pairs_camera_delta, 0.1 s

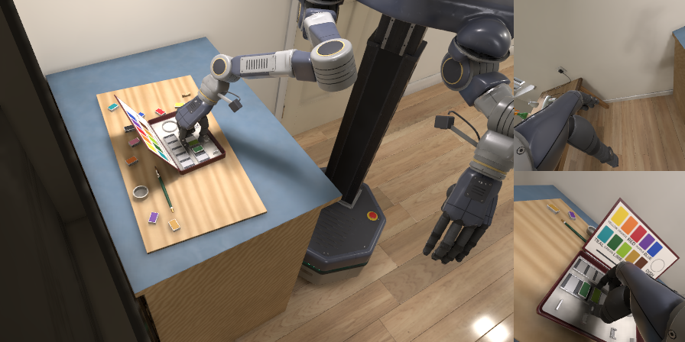R -185 -87 1155, -8 64 77, -85 36 -38, 16, tips 16 25 124, 16 68 126, 6 45 63, -10 43 56, -22 41 51. L 351 111 767, -8 64 77, 51 -64 58, 96, tips 15 12 123, 21 -106 124, 4 -106 125, -13 -107 122, -28 -104 102. Base. Camera 877, 8 -64 -76

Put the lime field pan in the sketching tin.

R: position x=+1 y=-7 z=-7 rotation rx=+0.0 ry=+0.0 rz=+0.0 grip=+4 thumb thumb_x=+0 thumb_y=-4 thumb_z=+0 index index_x=+0 index_y=+3 index_z=+0 middle middle_x=+0 middle_y=+0 middle_z=+1 ring ring_x=+0 ring_y=+0 ring_z=+1 little little_x=+1 little_y=+0 little_z=+0 | L: position x=+0 y=+0 z=+0
